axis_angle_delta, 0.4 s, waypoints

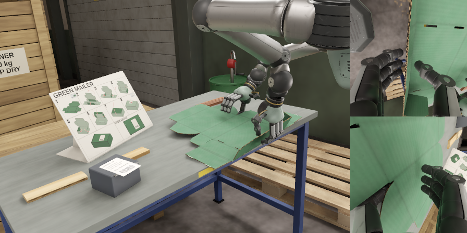R 684 -99 43, 10 76 -64, 9 63 77, 50, tips 0 -35 144, 23 33 147, 0 32 147, -23 32 147. L 393 48 59, 34 -8 -94, 94 3 33, 22, tips 0 21 144, 23 -19 147, 0 -19 147, -23 -19 147. Base. Camera -277 969 541, 75 -58 -33, -63 -77 -8

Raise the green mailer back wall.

right position: 0.0 0.0 0.0; rotation: -1.00 0.05 0.05 0.1; thumb: 0.0 0.1 0.1; index: 0.0 0.0 0.0; middle: 0.0 0.0 0.0; ring: 0.0 0.0 0.0
left position: 0.6 -0.2 4.2; rotation: -0.36 0.35 0.87 4.5; gripper: 5.1; thumb: 0.0 1.5 0.0; index: 0.0 -1.6 0.0; middle: 0.0 -1.5 0.0; ring: 0.0 -1.5 0.0
base: 0.0 0.0 0.0
